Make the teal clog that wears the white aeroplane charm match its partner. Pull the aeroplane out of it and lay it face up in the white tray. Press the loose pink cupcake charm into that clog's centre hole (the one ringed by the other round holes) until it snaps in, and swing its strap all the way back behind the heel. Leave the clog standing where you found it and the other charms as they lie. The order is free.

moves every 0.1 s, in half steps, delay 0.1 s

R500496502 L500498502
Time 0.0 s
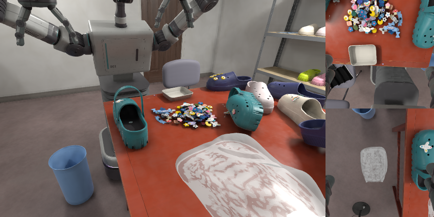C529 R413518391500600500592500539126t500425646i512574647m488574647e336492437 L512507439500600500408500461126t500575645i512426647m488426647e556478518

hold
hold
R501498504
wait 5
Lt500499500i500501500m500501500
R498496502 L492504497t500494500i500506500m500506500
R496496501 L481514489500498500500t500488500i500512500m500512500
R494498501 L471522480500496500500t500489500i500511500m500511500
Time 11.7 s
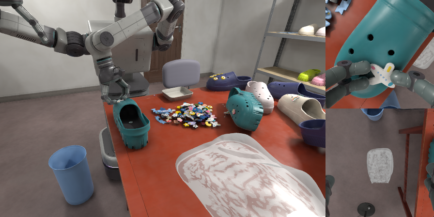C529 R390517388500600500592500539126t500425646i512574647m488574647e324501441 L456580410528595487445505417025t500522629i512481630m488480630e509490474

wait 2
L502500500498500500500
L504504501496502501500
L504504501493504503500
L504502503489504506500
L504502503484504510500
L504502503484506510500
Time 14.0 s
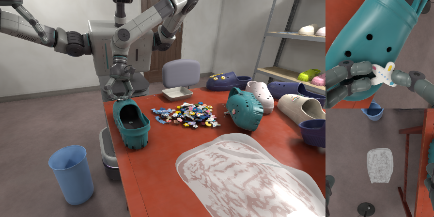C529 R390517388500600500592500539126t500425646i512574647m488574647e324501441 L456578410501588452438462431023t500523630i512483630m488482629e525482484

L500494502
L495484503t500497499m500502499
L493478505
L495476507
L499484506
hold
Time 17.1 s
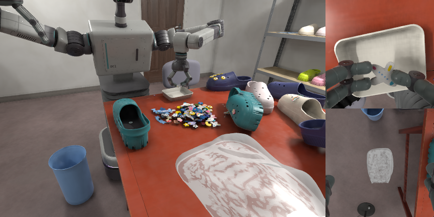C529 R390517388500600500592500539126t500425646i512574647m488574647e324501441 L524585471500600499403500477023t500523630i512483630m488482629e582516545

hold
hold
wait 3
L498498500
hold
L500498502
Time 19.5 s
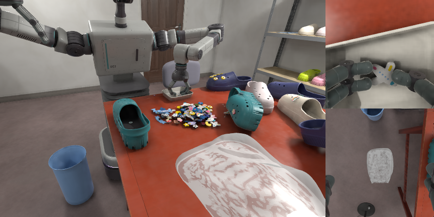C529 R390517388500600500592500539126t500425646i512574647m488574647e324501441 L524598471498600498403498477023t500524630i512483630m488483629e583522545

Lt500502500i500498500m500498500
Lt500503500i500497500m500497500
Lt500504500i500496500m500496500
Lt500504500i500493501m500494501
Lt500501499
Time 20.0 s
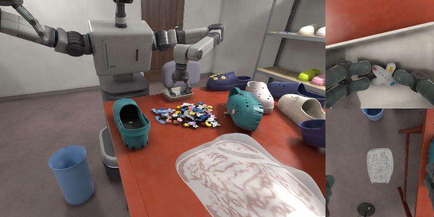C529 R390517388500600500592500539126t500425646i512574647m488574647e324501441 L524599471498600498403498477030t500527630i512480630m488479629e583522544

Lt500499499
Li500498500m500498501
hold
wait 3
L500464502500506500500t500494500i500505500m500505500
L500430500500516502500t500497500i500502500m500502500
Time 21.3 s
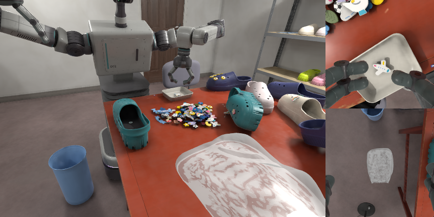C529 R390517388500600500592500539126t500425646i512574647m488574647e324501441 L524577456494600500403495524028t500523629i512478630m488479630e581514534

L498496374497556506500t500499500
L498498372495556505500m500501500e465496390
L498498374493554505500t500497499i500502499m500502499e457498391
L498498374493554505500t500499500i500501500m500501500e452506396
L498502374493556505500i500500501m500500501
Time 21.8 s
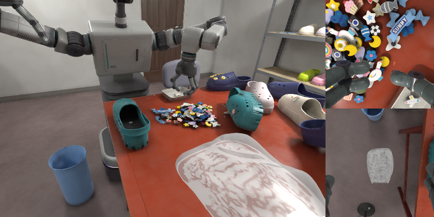C529 R390517388500600500592500539126t500425646i512574647m488574647e324501441 L523577425490599501424491565024t500521629i512480630m488480630e574512512

L495524392491558505500i500499501m500499501
L495542410491558505500
L496548447493544503500
L497546481493530503500
L498528500
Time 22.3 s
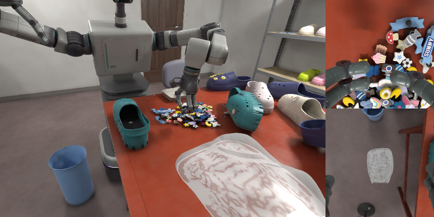C529 R390517388500600500592500539126t500425646i512574647m488574647e324501441 L521585402486599503462492592025t500521629i512480631m488480631e562519490

L501510504498504500500
hold
hold
L500498502
hold
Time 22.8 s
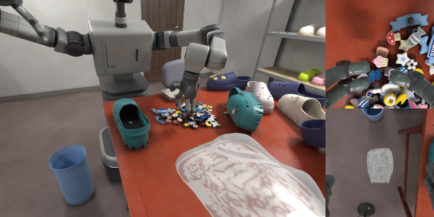C529 R390517388500600500592500539126t500425646i512574647m488574647e324501441 L521588402486599502466493594025t500521629i512480631m488480631e562521490

L499502504
L497512506
L495522505
L495526505502502500500
L495524505
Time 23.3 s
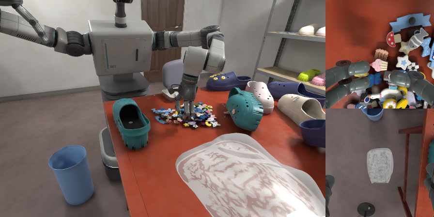C529 R390517388500600500592500539126t500425646i512574647m488574647e324501441 L520592403486599502466493594025t500521629i512480631m488480631e562523490

L497518504
L499510504
hold
hold
hold
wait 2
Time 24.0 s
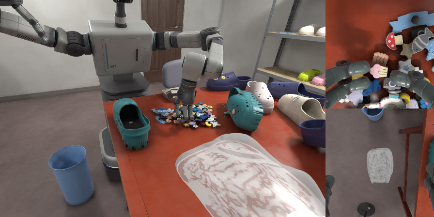C529 R390517388500600500592500539126t500425646i512574647m488574647e324501441 L519595403486599503467492594025t500521629i512480631m488480631e562525489

L501496504
Le495494495
hold
hold
hold
L500500500502498498500
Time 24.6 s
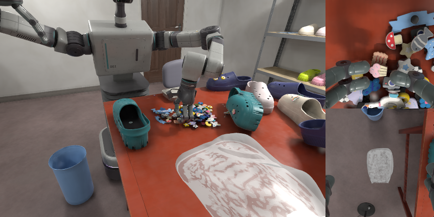C529 R390517388500600500592500539126t500425646i512574647m488574647e324501441 L519595403486599503467492594025t500521629i512480631m488480631e562523489

L500504500
L500506502502500498500
L499508504
hold
hold
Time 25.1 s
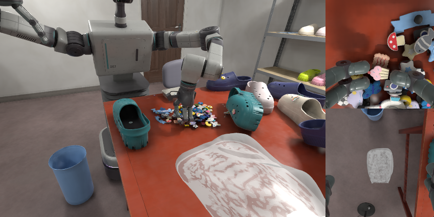C529 R390517388500600500592500539126t500425646i512574647m488574647e324501441 L519597403487599505466491594025t500521629i512480631m488480631e561524488

hold
hold
hold
hold
Lt500497501i500503500m500503500
Lt500495501i500505500m500505500
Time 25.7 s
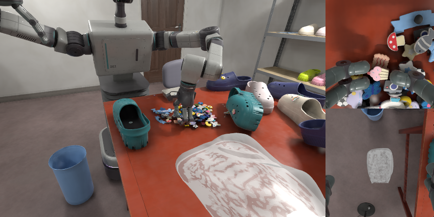C529 R390517388500600500592500539126t500425646i512574647m488574647e324501441 L519597403487599505466491594025t500521629i512480631m488480631e561524488

Lt500495500i500505500m500505500
Lt500496500i500505500m500505500
Lt500502500i500505500m500501500
Lt500501499i500501499m500502499
Lt500498497i500501498m500502498
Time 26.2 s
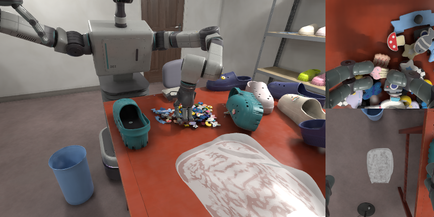C529 R390517388500600500592500539126t500425646i512574647m488574647e324501441 L519597403487599505466491594016t500518631i512485631m488484631e561524488

Lt500497498i500500499
Lm500502499
Li500501500m500503499
hold
Lt500497499
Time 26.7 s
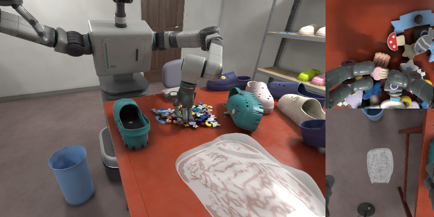C529 R390517388500600500592500539126t500425646i512574647m488574647e324501441 L519597403487599505466491594016t500518629i512485630m488484631e561524488

hold
hold
L500496500
hold
L498494500
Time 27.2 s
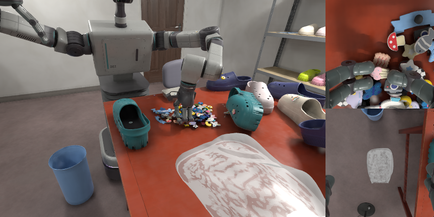C529 R390517388500600500592500539126t500425646i512574647m488574647e324501441 L519597403487599505466491594016t500518630i512485630m488484631e560524488

L500492500
L502482500
L504472501500498500500
L502466500500490500500
L496464501500480498500
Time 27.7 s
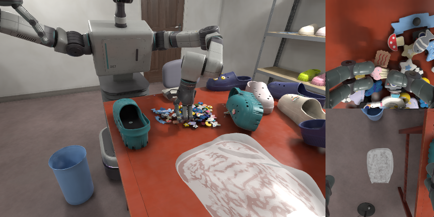C529 R390517388500600500592500539126t500425646i512574647m488574647e324501441 L519594402487599505466491594016t500518630i512485630m488484631e560523488

L489458505501462496500
L483454508503448496500
L478448509503438496500
L477444507501434496500m500504498
L475442506501430496500i500502500e488462500
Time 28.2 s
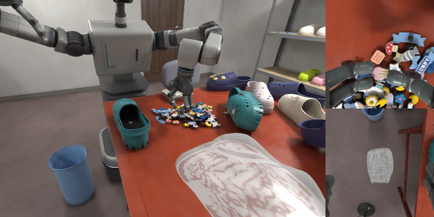C529 R390517388500600500592500539126t500425646i512574647m488574647e324501441 L515582403489599501429492570016t500518630i512485630m488484631e560515489

L473446508500430498500t500496498e488462502
L470454510500430498500e486466500
L468458510500430498500e484468500
L464464511500430500500m500505498
L458468512500430502500
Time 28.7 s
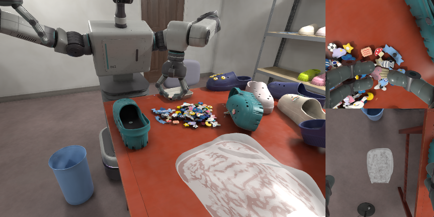C529 R390517388500600500592500539126t500425646i512574647m488574647e324502441 L508571404493600495402494520016t500518630i512486631m488484631e557506490

L456476512498430502500
L452480513498430502500
L449486515497430504500e473470492
L445488514495428503500
L445492516495428503500
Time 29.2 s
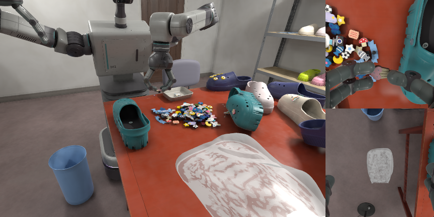C529 R390517388500600500592500539126t500425646i512574647m488574647e324501441 L496565407496599490410492458016t500518630i512486631m488484631e552499490

L443498516495430505500
L441498514495430507500
L443498516495430507500
L441496516495430509500e455470489
L441496516493430509500
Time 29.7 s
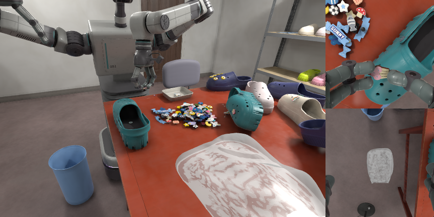C529 R390517388500600500592500539126t500425646i512574647m488574647e324501441 L479565410500599484460485410016t500518630i512486631m488484631e541489488

L441498516493430509500
L443500516492432511500
L443504514492434511500
L450512511492438511500
L467522505495456507500
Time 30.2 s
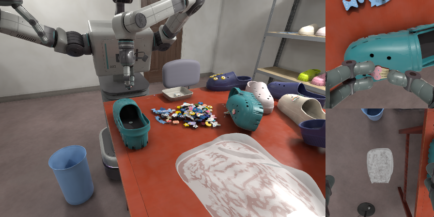C529 R390517388500600500592500539126t500425646i512574647m488574647e324501441 L465565413503598479515478404016t500518630i512486631m488484631e531482487

L484528500495476505500
L496520497497490504500
hold
hold
L499496504500500500500
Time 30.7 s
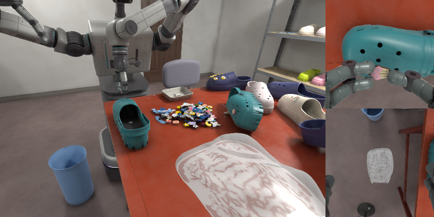C529 R390517388500600500592500539126t500425646i512574647m488574647e324501441 L460571413504597477537477410016t500518630i512486631m488484631e526482485

L499498504
L502506502
L504516499500498500500
L504522499e490508488
L504522499e490508488
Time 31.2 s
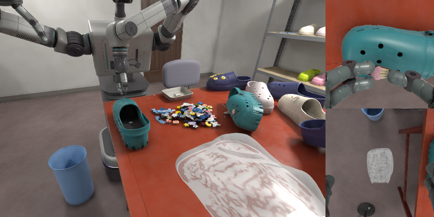C529 R390517388500600500592500539126t500425646i512574647m488574647e324501441 L461573413504597477538477410016t500518630i512486631m488484631e526482484

L502516498e500514488
L502512500e500514488
L502504500
hold
hold
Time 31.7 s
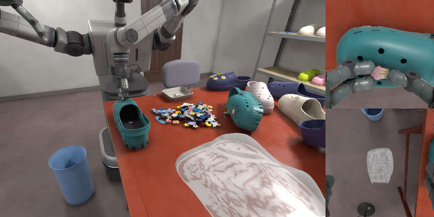C529 R390517388500600500592500539126t500425646i512574647m488574647e324501441 L461577412504597477538477410016t500518630i512486631m488484631e525483483

L502498502i500502499m500506497
L502500500t500493497i500504498m500508496
L502504500t500492496i500505498m500508495
L502506500m500509495
L502508500t500491496
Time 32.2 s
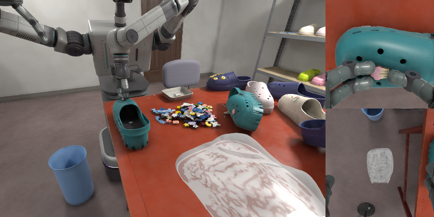C529 R390517388500600500592500539126t500425646i512574647m488574647e324501441 L461578412504597477538477411015t500518630i512487630m488485630e525484482

L502512498
L504514499
L504514501
L504514501
L504516501
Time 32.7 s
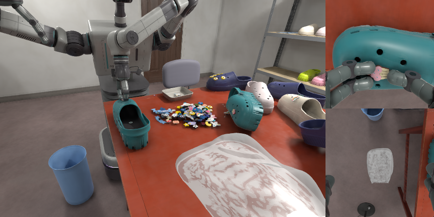C529 R390517388500600500592500539126t500425646i512574647m488574647e324501441 L461579411504597476538477411015t500518630i512487630m488484630e524485482

hold
L504516501t500492496i500506497m500508497
hold
hold
hold
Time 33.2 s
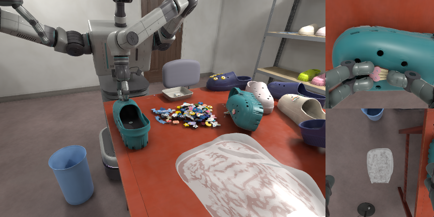C529 R390517388500600500592500539126t500425646i512574647m488574647e324501441 L461580411504597476538477411015t500517628i512485629m488485630e524485482

hold
L504506503
L502500502t500494499i500506499m500506499
L502498502t500498499i500502499m500502499
Lt500501500i500500499m500499500
Lt500502499i500499499
Lt500503500i500498500m500498500
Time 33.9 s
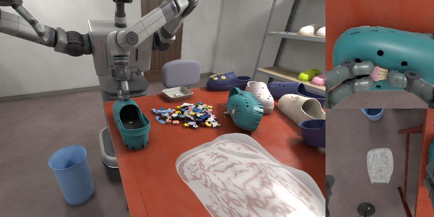C529 R390517388500600500592500539126t500425646i512574647m488574647e324501441 L461579411504597477538477411016t500517628i512484630m488484630e524485482

Lt500503500i500497500m500497500
L501498504m500497500
Lt500502500i500497500m500497500
hold
Li500499500
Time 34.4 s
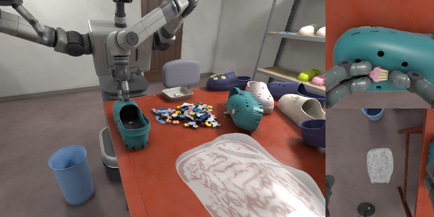C529 R390517388500600500592500539126t500425646i512574647m488574647e324501441 L461580411504597477538477410023t500521627i512481629m488481630e525485482

Lm500501500
Lm500501500
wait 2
L499488504
L499476508
L499464510t500499501i500499501m500499500
L498452512t500502502i500496501m500496501
L496434514t500508502i500491501m500490501
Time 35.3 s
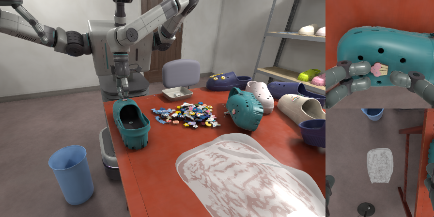C529 R390517388500600500592500539126t500425646i512574647m488574647e324501441 L461576412504597477538477410023t500521628i512481629m488481630e525483483

L496424514t500511502i500490500m500489500e510490514
L499420508i500492500m500492500e517498510
L501426504
L502442502t500501500
L500458502t500500499
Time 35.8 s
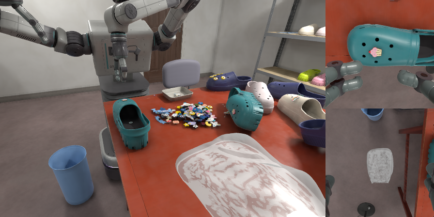C529 R390517388500600500592500539126t500425646i512574647m488574647e324501441 L460558414504597477538477411044t500532630i512470630m488470630e528479488

L499480504
L499492504
L502498502
hold
hold
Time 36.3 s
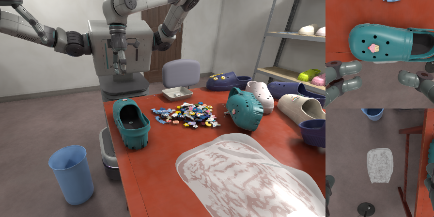C529 R390517388500600500592500539126t500425646i512574647m488574647e324501441 L460552414504597477538477410045t500532629i512470630m488470630e528478489

hold
hold
hold
hold
hold
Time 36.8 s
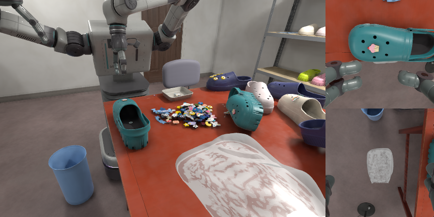C529 R390517388500600500592500539126t500425646i512574647m488574647e324501441 L460552414504597477538477410045t500532629i512470630m488470630e528478489

hold
hold
hold
hold
hold
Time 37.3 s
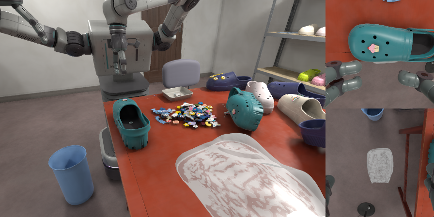C529 R390517388500600500592500539126t500425646i512574647m488574647e324501441 L460552414504597477538477410045t500532629i512470630m488470630e528478489

done
